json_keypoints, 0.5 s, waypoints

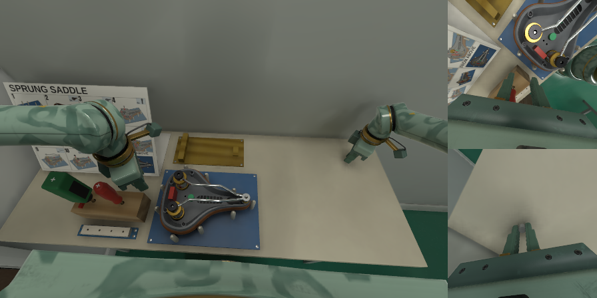R 519 -429 8, 0 2 -100, -82 58 1, 14. L 319 228 163, 1 -1 -100, -86 -51 0, 34. Base. Camera 123 5 615, 56 4 -83, 6 -100 0
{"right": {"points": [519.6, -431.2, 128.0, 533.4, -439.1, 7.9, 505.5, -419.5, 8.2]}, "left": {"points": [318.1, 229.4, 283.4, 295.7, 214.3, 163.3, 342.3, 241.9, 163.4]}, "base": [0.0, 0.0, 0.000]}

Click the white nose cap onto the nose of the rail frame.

{"right": {"points": [518.1, -430.8, 128.5, 530.0, -437.0, 8.5, 507.6, -420.8, 8.6]}, "left": {"points": [318.2, 229.2, 279.4, 295.7, 214.3, 159.3, 342.3, 241.9, 159.4]}, "base": [0.7, -0.3, 0.000]}
